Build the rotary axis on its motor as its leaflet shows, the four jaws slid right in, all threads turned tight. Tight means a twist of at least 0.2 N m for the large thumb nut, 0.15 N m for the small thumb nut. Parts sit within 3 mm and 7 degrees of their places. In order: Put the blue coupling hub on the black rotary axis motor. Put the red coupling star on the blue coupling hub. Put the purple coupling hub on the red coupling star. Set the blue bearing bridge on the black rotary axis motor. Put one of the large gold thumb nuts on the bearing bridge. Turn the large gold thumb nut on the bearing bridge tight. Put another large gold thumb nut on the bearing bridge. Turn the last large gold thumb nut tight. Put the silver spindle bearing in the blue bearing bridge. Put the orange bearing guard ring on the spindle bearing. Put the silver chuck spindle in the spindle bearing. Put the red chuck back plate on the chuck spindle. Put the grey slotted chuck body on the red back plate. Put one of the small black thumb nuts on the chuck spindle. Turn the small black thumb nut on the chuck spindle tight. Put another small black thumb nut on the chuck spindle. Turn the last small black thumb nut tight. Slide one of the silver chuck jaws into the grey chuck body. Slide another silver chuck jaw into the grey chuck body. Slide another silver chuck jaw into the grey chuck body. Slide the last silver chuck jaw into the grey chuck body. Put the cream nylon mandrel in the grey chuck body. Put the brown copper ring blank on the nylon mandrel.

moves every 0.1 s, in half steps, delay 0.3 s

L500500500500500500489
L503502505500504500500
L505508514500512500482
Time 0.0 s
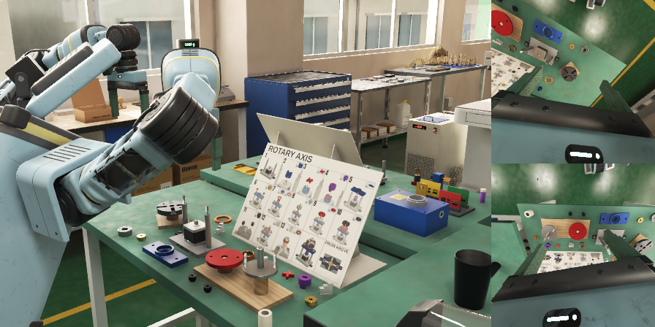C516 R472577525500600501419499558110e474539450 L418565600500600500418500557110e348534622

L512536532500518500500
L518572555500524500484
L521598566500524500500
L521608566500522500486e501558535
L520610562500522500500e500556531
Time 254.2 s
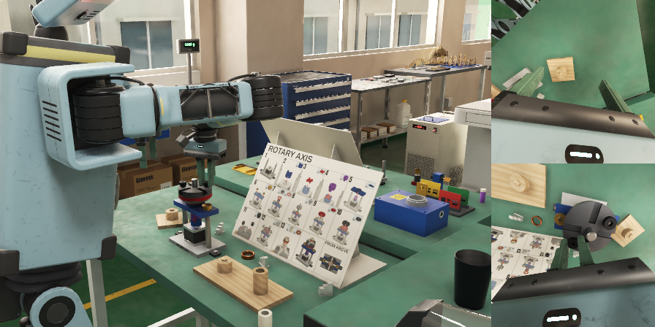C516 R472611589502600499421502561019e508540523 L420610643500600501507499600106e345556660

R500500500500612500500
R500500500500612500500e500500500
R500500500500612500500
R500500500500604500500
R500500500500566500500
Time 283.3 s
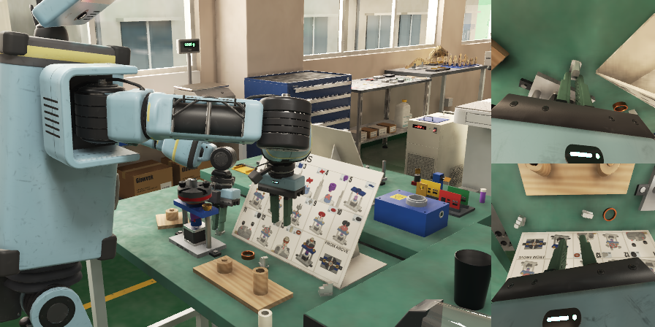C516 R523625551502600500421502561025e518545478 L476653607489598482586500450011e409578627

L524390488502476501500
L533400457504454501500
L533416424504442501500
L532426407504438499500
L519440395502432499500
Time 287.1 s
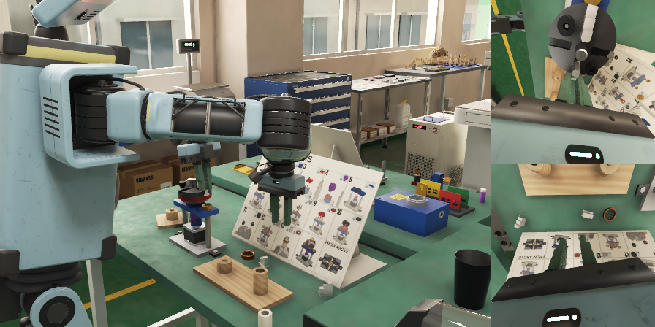C516 R523625551502600500421502561025e518545478 L471612581513598485576500565011e404569637

L495500505
L495498505
L495500505
hold
hold
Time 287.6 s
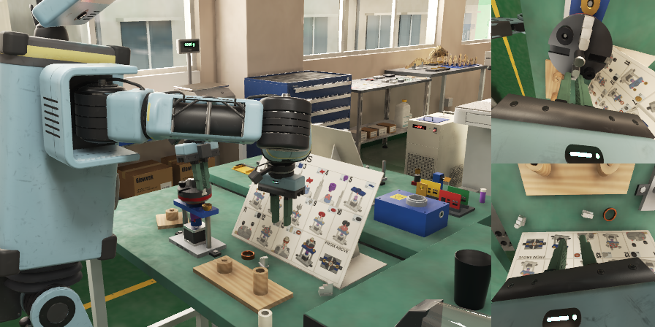C516 R523625551502600500421501561025e518545478 L470612582513598485576500565011e403570638

L499500502500500500500
hold
hold
hold
L500500500500500500500
hold
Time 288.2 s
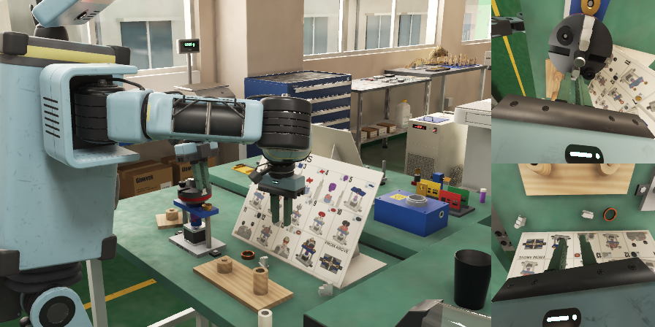C516 R523625551502600500421502561025e518545478 L470612582514598484576500565011e402570638

hold
hold
L500500500500500500510
L500500500500500500505
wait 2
R501500498500502500500 L500498500
R507496491500512500500 L499480502502500501500
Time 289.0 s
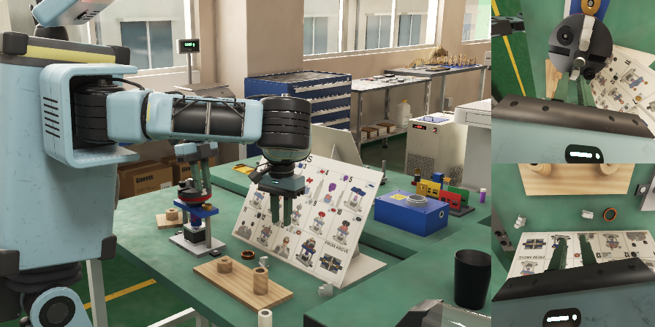C516 R523625551502600500421502561025e518545478 L470612582514598484576500565016e402570638

R516494480500526500500 L496458507
R535506456500540500500 L473446532505500504500
R550526433500548500503 L447446564508500508500
R556542424500548500500 L430454587510500509500
R556550424500544500500e490512454 L424464593508500508500
R555554428500544500500e490512462 L421474596508500508500
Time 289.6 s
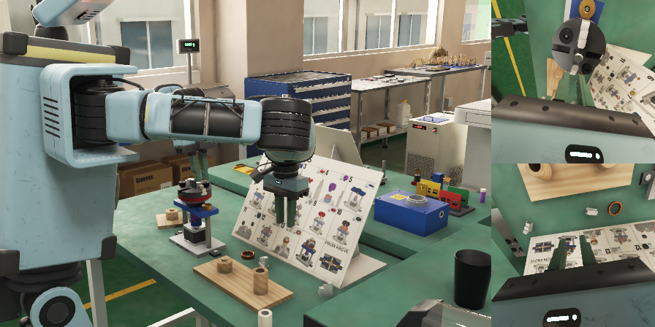C516 R528626544502600499436502577025e517546470 L466603587512598487576499565016e399564643

R552556431500544500500e492516471 L421478598508500508500
R540556445500538500500 L421484598508500508500
R530548460500530500500 L422488595508500508500
R519532478500518500500 L434496581508500508500
R507520490 L447506564509500507500
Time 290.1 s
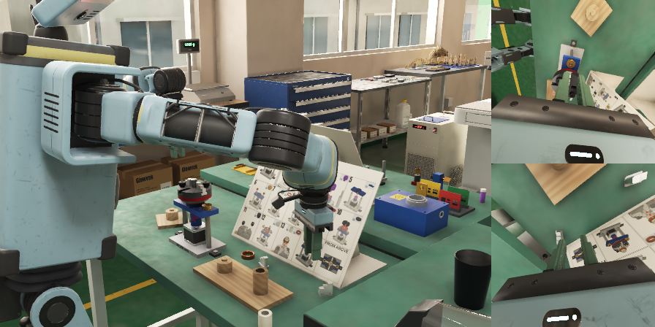C516 R542640525501600499473501596028e514551461 L446594612505600495576499565016e377558656

R501510498 L468512539
R500504500501500498500 L486512519503500503500
L496508505
hold
hold
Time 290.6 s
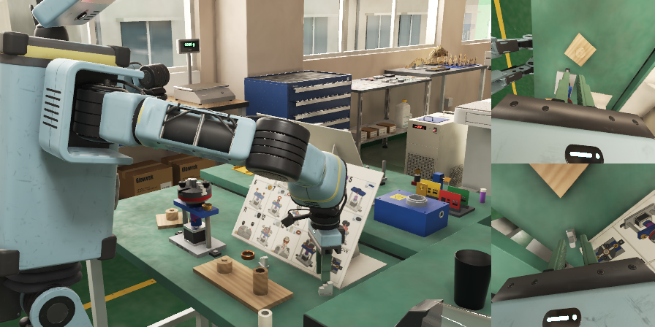C516 R545646520501600499484501599028e514553461 L432594629501600500576499565016e363556660

R497504495
R494508492
R494514490499498502500
R498516493
R499524498
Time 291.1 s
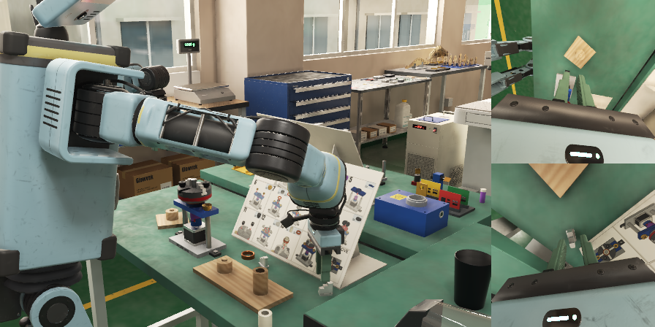C516 R545647520502600499484501599028e514553460 L431595629500600501576500565016e363556660

R500528500
R500524500
R500512500
hold
hold
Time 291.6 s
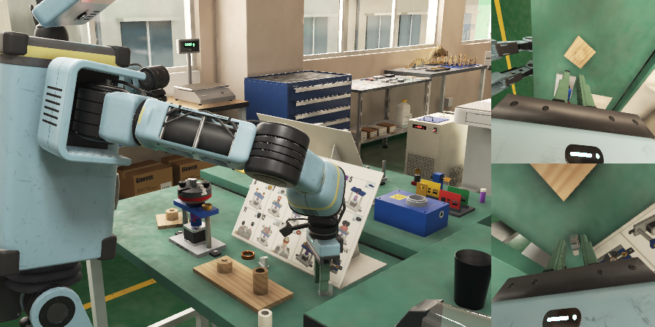C516 R544653519501600499483501599028e514556462 L432595629500600501576500565016e363556660

R500500500500500500472
hold
hold
hold
hold
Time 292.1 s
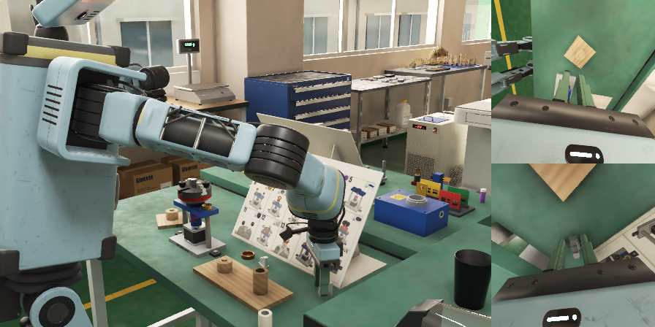C516 R544654519501600499483501599018e514556462 L432595629500600501576499565016e363556660

hold
R496476501
R485452502500496500500
R452432508500490500500
R415428514500482500500e495464467
R392432522500482500500
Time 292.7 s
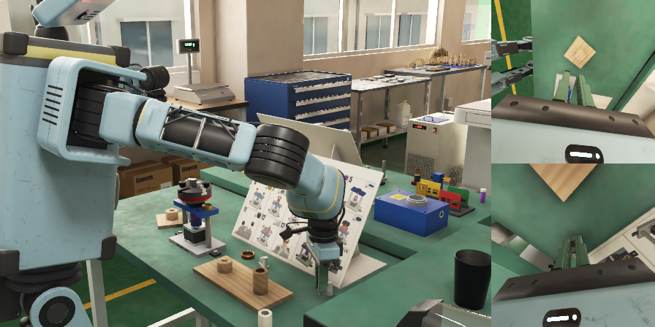C516 R544651519501600499483501599010e513554459 L432596629500600501576500565016e363556660

R384440528499484502500
R381448533499484502500 L500502500
R384452538499484502500
R382456542499486502500e515492544
R383456548499488502500e520492564
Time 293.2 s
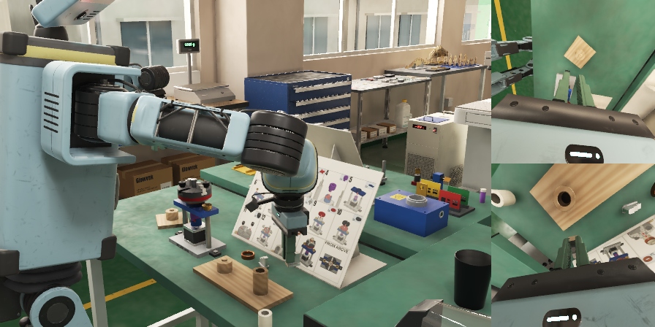C516 R522635523501600500470501595010e512548453 L431595629500600501576500565016e363556660

R386458553499486502500e519496582
R390460559499486502500e518498600
R393462564500486500500e514498616
R394466568499486502500e503500630
R400464576499486502500e491496637
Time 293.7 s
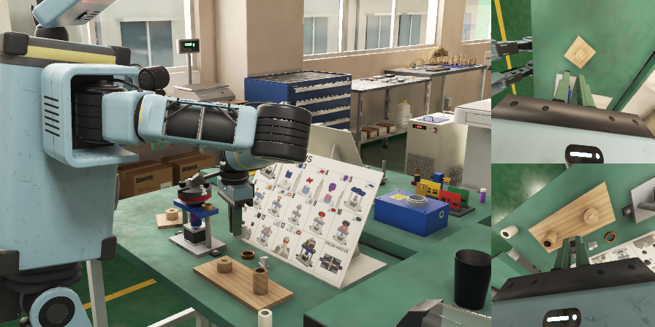C516 R491623536501600499458501591010e516547466 L431596629500600501576500565016e363556660

R405466582500484500500e479494642
R409470587500482500500e468494638
R417476591500482500500e458494628
R434486581500484500500e457496602
R453496566501486502500
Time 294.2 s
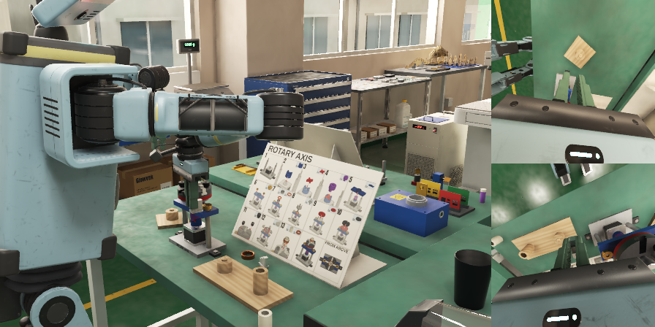C516 R461612558502600499445502583010e514545509 L432596629500600501576500565016e363556660

R474506541501492502500
R490508520
R498506506
hold
hold
